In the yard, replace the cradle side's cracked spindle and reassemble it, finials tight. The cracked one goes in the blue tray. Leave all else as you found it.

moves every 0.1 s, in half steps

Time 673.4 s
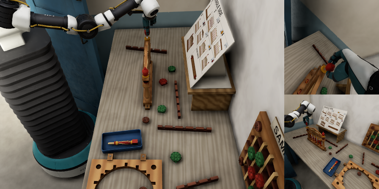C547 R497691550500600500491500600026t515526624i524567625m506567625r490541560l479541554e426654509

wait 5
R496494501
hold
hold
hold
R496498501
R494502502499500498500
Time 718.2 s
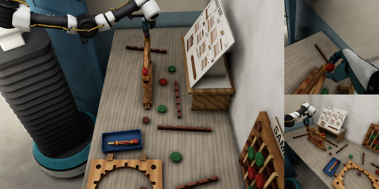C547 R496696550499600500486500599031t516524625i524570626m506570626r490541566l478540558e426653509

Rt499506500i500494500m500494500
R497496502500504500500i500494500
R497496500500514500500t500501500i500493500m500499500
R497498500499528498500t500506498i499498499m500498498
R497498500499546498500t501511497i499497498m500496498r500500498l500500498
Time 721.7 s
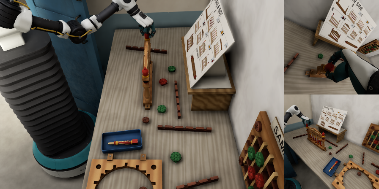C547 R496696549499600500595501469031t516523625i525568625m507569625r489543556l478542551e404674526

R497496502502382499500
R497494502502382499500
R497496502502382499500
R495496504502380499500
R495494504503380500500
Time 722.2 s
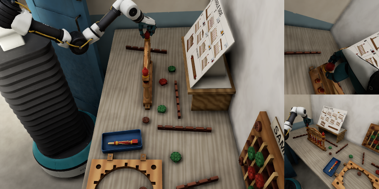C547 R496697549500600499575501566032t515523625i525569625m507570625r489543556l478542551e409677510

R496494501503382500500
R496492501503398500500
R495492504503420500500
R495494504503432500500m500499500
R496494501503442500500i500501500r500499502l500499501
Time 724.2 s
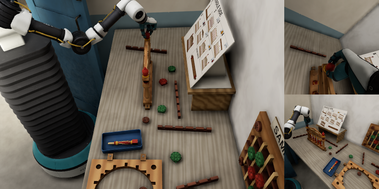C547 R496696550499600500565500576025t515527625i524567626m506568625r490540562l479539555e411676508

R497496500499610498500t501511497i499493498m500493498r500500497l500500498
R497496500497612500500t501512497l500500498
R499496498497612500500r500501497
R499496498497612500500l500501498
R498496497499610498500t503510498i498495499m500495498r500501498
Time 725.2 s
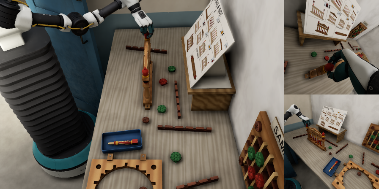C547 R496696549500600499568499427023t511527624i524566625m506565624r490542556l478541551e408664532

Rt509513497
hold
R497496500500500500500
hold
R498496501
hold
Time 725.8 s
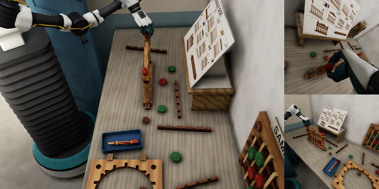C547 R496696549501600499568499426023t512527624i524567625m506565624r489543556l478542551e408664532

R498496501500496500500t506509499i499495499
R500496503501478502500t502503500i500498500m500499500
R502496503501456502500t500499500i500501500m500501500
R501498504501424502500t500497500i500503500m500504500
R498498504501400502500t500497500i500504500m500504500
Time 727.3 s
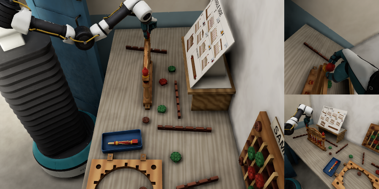C547 R496697550501600500522500598033t515522625i524571626m506571626r490541564l478540557e419668506

Rl500500502
hold
Rr500500501l501500501
hold
hold
R497498500
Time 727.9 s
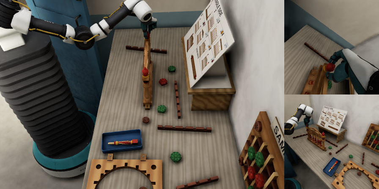C547 R496697550500600500522500598033t515522625i524571626m506571626r490541566l479540559e419667506

Rl500499501
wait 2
Rt500506500i500494500m500494500
hold
Ri500494500m500494500
Rt500502500i499498500m500498499
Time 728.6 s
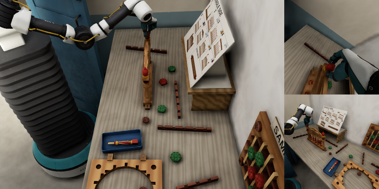C547 R496697550500600500522500598027t515526625i524567626m506568626r490541566l479539560e419667506

Rt502519494i498491497m500490496r500500498l500501498
Rt504534486i497484494m499483492r500500497l501500497
R497496500500502500500t505542479i497478491m499478489l501501497
R498496501500512500500t505540481r500500497l501501497
R498496501500524500500t505540481m500478490r500500497
R498494501500532500500l500500498
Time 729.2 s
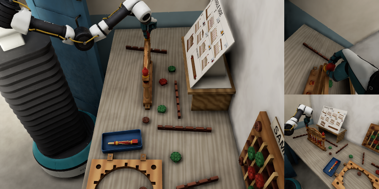C547 R496697550500600500529500596023t514529624i524565625m507567625r490541562l479540556e418669505

R498496501500536500500t506540480r500500497l500500498
R498496501499538498500
R500496500499540498500t509541480i497481493m497477489r500501497l500501498
R500494500499540498500
R502494499502538499500t512541480m496476489r500501498l500501498
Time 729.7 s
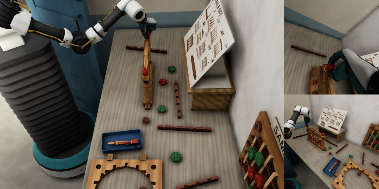C547 R496697550500600500559500581022t509529624i526563625m509568626r490541558l478541553e412675507

R502494499502528499500
R500494497499520498500t514541480r500501498l500501498
R502494499499516498500
R502494499499514498500
R502494499499514498500t515540480i494481493m502478490r500501499
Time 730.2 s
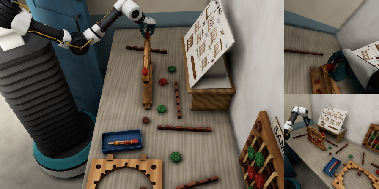C547 R496697550500600500572500569020t510529624i526563625m503567625r490542556l478542551e410677509

R502494499499514498500
R500494500499514498500
R500494500500516500500t515541479i495479491
R497496500500516500500
R497496500500514500500
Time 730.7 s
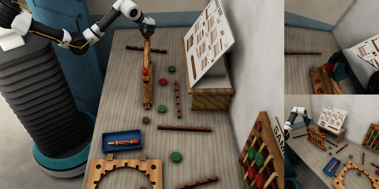C547 R496697549500600501580500560022t512529624i526565625m507566625r490543556l478542551e408678510

R496496501499514498500
R497494502499516498500
R497494502500526500500
R498494501500532500500t516541479i494478491
R498494501500528500500
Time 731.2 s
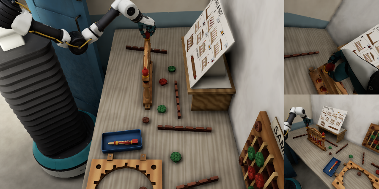C547 R496697550500600501589500546021t510529624i526564625m507566625r490543556l478542551e406679513

R496496501500492500500t519541478
hold
hold
Rm498482492
hold
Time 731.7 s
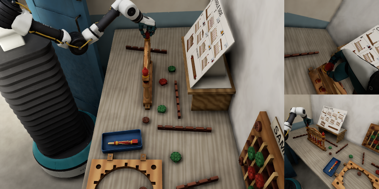C547 R497697549500600501587499549022t513529624i522567625m506564624r490543556l478542551e407679512

R495496504500500500500
Ri498475490m500484493
R495494504
Ri498474490m501488494
hold
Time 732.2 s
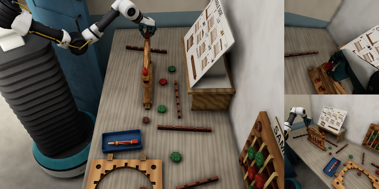C547 R497697548501600501587499550019t515529624i524568626m504560624r490543556l478542551e407679512

Rt513541478i496473489m501489495
hold
Ri493472488m501491496
Rt507524491i495484495m501495498
Rt501502500i501498500m500499500
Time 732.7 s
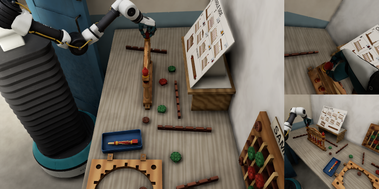C547 R497697548501600500587499549019t517529624i517568625m505559623r490543556l478542551e407679512

Rt500498500i509502501m499502500
Rt500496500i506503500m499504500
Rt501491499i502508499m500510500r500499502l500499501
Rt500479499i500519499m501525501r500498504l500498504
Ri498514499m501527500r500498507l501498506
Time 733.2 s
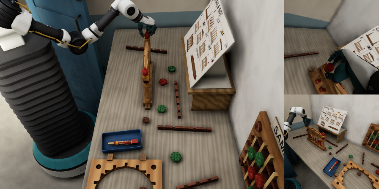C547 R496696550500600501587499549040t517519624i527577625m504571624r490542557l478541552e407679513

Rt499489500i498508500m502517501l500500504
R499498498t499499500i498500500m502503500l501500502
Rt499502501m501496501r500500502l500500502
R496490501r500500502
R495476504500502500500r500500502
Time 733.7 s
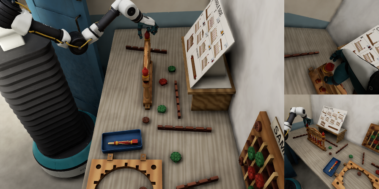C547 R496696549500600501587499549061t515508624i524585625m506585625r490541564l478540557e407679512

R494460505r500500502l500500502
R494446502
R488442501
R476438501l501499501
R454440503498498501500
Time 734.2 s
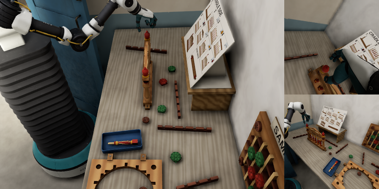C547 R494684550500600501588499548061t515509625i524585625m506585625r490541566l478540559e409676515

R430440504
R415448505
R414456507
R425464505
R444476503498500501500
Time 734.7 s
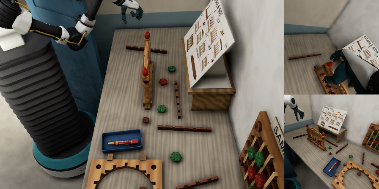C547 R475672550501600501587499549061t515509625i524585625m506584625r490541566l479539560e402679522

R464484503
R481492502
hold
hold
hold
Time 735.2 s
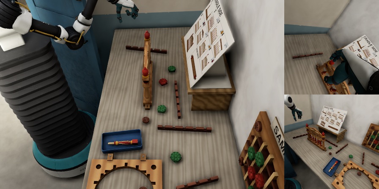C547 R471670550500600500587500549061t515509625i524585625m506585625r490541566l479539560e399679524

hold
hold
hold
hold
hold
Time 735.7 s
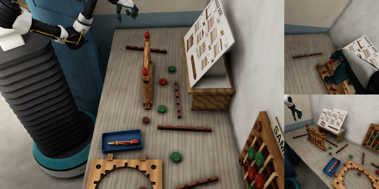C547 R471670551500600500587500549061t515509625i524585625m506585625r490541566l479539560e399679524

done
